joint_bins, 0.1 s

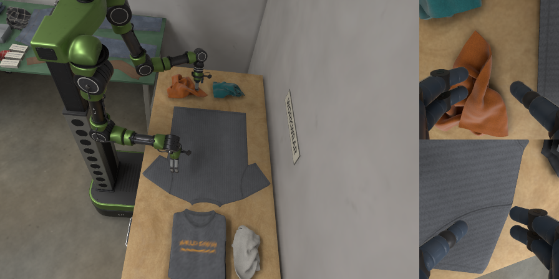R joints 9 -11 109 25 -94 87, 411 -262 949, 8 -28 -96, -9 -96 27, 45, tips 0 -32 146, 12 30 147, -12 30 147. L joints 21 9 88 26 -108 62, 505 359 955, 11 21 -97, -18 -96 -23, 45, tips 0 32 145, 12 -31 147, -12 -31 147. Torso joints 805. Base. Camera 467 -1092 2432, 7 57 -82, 99 3 10

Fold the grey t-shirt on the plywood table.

129 122 134 129 135 140 93 128 128 128 128 128 128 128 128 128 127 123 135 129 132 140 92 128 128 128 128 128 128 128 128 128 128 128 128 128
